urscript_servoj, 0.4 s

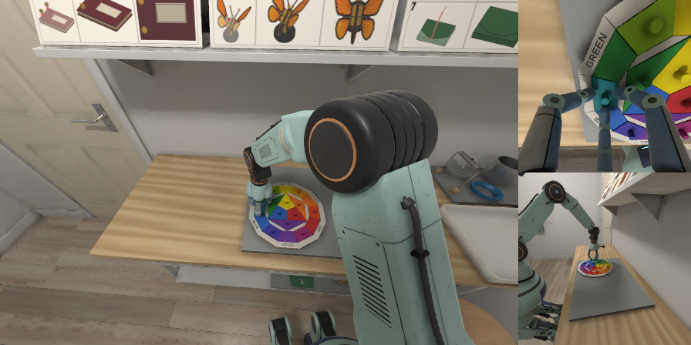R joints -17 27 101 -4 44 152, 452 148 51, -2 0 -100, -67 -74 2, 32, tips 0 -24 146, 21 12 146, -20 12 147. Torso joints 211. Base. Camera 55 200 660, 68 -9 -72, -13 -99 0
servoj([-0.3017, 0.4730, 1.7578, -0.0719, 0.7650, 2.6581])
rq_move(198)
set_thumb([0.000, -0.024, 0.146])
set_index([0.021, 0.012, 0.146])
set_middle([-0.020, 0.012, 0.147])
set_torso([0.211])
set_base([0.000, 0.000, 0.0000])

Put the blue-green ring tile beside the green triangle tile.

servoj([-0.2855, 0.3661, 1.7718, -0.0672, 0.8275, 2.6601])
rq_move(147)
set_thumb([0.000, -0.038, 0.146])
set_index([0.032, 0.019, 0.146])
set_middle([-0.033, 0.019, 0.147])
